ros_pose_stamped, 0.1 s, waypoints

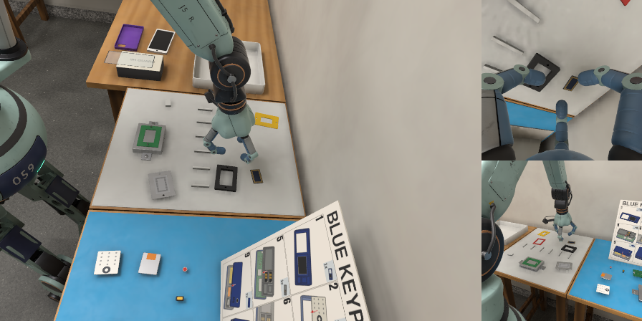R 499 191 65, 17 7 -98, 90 40 19, 48, tips 0 -32 133, 28 16 133, -28 16 132. Base. Camera 563 -304 638, -6 63 -77, 95 27 15
pose: {position: {x: 0.4991, y: 0.1911, z: 0.0648}, orientation: {x: 0.542, y: 0.835, z: 0.078, w: 0.054}}
gripper: {position: 0.0482}
thumb: {thumb_x: 0.0000, thumb_y: -0.0322, thumb_z: 0.1328}
index: {index_x: 0.0277, index_y: 0.0160, index_z: 0.1326}
middle: {middle_x: -0.0279, middle_y: 0.0160, middle_z: 0.1324}
base: {forward: 0.0000, left: 0.0000, turn_left: 0.000}

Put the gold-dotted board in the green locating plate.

pose: {position: {x: 0.5480, y: 0.1890, z: 0.0577}, orientation: {x: 0.532, y: 0.846, z: 0.030, w: 0.024}}
gripper: {position: 0.0484}
index: {index_x: 0.0269, index_y: 0.0152, index_z: 0.1324}
middle: {middle_x: -0.0275, middle_y: 0.0152, middle_z: 0.1321}
base: {forward: -0.0007, left: -0.0005, turn_left: 0.000}
